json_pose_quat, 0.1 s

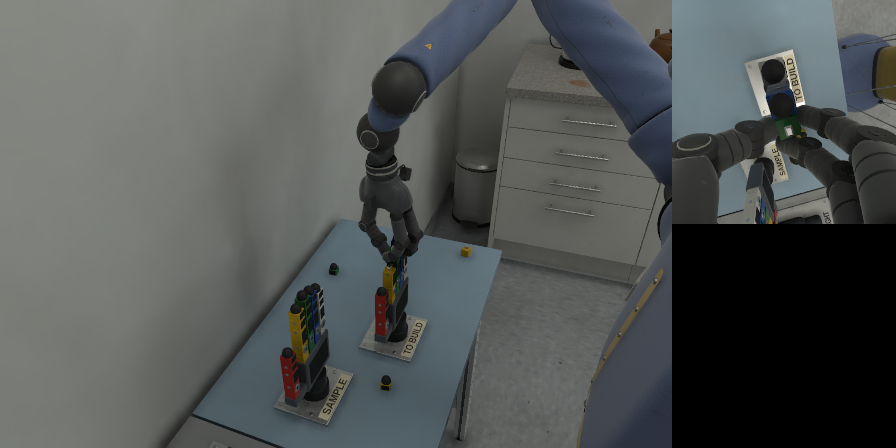R 595 -76 252, -8 -4 -100, -98 19 8, 4, tips 0 -16 174, 15 20 177, -15 3 175. Base. Camera 176 768 941, 45 -70 -55, -85 -52 -4
{"arm": {"position": [0.595, -0.076, 0.252], "rotation": [0.045, 0.636, -0.770, -0.012], "gripper": 0.004, "thumb": [0.000, -0.016, 0.174], "index": [0.015, 0.020, 0.177], "middle": [-0.015, 0.003, 0.175]}, "base": [0.000, 0.000, 0.000]}

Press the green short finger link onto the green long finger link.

{"arm": {"position": [0.595, -0.076, 0.253], "rotation": [0.044, 0.636, -0.771, -0.013], "gripper": 0.000, "thumb": [0.000, 0.016, 0.156], "index": [0.015, -0.011, 0.164], "middle": [-0.015, -0.018, 0.163]}, "base": [0.000, 0.000, 0.001]}
